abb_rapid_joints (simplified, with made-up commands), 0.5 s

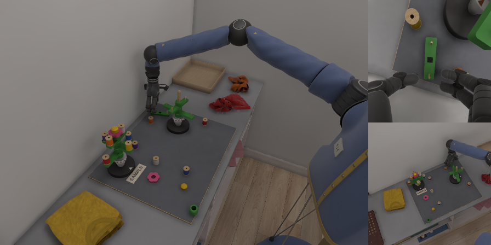R joints 104 39 -128 61 -69 24 22, 939 -530 54, -1 1 -100, -3 100 1, 44, tips 0 -34 158, 15 33 160, -15 33 160. Torso joints 623. Base. Camera 595 651 987, 10 -75 -65, -98 -17 4
MoveAbsJ [104.1,38.7,-128.3,61.2,-68.8,23.9,21.6], v10, fine, tool0;
g_MoveTo 44.4;
Set_thumb [0.0,-34.1,158.1];
Set_index [15.2,32.8,160.1];
Set_middle [-15.2,32.9,160.0];
Set_torso [623.4];
Set_base [0.0,0.0,0.0];

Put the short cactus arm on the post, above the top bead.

MoveAbsJ [102.3,38.7,-127.9,60.6,-67.6,23.2,21.7], v50, fine, tool0;
g_MoveTo 33.0;
Set_thumb [0.0,-26.7,156.8];
Set_index [15.2,26.3,159.0];
Set_middle [-15.2,27.3,159.0];
